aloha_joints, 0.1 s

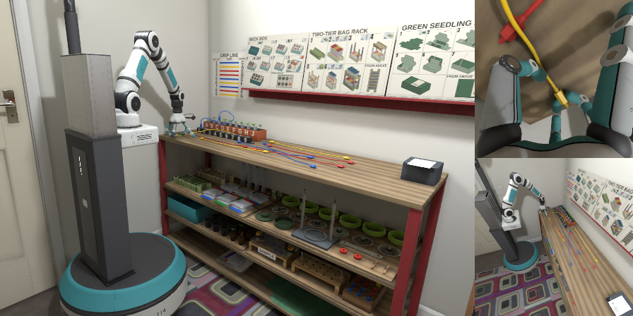R joints -25 30 109 1 40 -153, 519 229 784, 1 0 -100, -100 4 -1, 46, tips 0 -32 133, 112 -37 130, 14 26 132, -13 28 132, -113 -36 129. Torso joints 563. Base. Camera -622 -1312 1173, 71 65 -27, 68 -74 2
[-0.444, 0.517, 1.911, 0.012, 0.698, -2.671, 0.29, 0.000, -0.032, 0.133, 0.112, -0.037, 0.130, 0.014, 0.026, 0.132, -0.013, 0.028, 0.132, -0.113, -0.036, 0.129, 0.563, 0.000, 0.000, 0.000]

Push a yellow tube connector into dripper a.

[-0.443, 0.499, 1.909, 0.015, 0.722, -2.674, 0.28, 0.000, -0.032, 0.134, 0.114, -0.037, 0.127, 0.014, 0.024, 0.133, -0.014, 0.025, 0.132, -0.113, -0.036, 0.129, 0.563, 0.000, 0.000, 0.000]
